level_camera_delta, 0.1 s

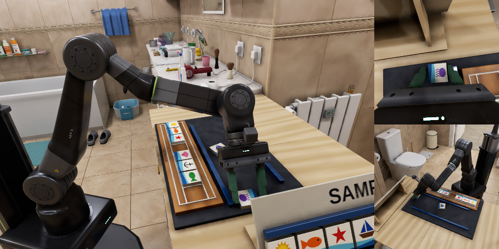R 123 401 403, 9 87 -49, -99 1 -15, 56. Base. Camera 430, -3 45 89, 100 6 0

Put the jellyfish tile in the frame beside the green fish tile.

R500501500499500501460 B500500500
